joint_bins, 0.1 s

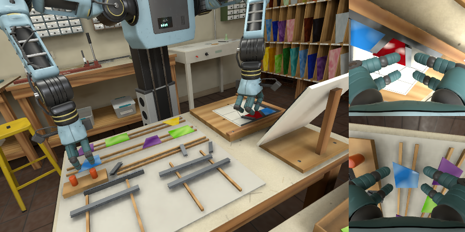R joints 5 108 -58 109 94 -36 -165, 264 -513 879, 0 1 -100, -99 15 0, 54, tips 19 -35 118, 19 35 118, -19 35 118, -19 -35 117. L joints 97 -1 -136 73 -64 49 -18, 479 10 888, 0 0 -100, 18 -98 0, 20, tips 19 19 109, 19 -18 109, -19 -18 109, -19 18 109. Torso joints 796. Base. Camera 818 -554 1211, -74 52 -43, 62 77 -13

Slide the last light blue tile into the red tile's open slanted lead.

127 125 128 126 123 128 131 123 128 128 128 128 128 128 128 128 128 128 128 128 129 136 135 133 122 134 129 46 128 128 128 128 128 128 128 128 128 128 128 128 128 128 128 128
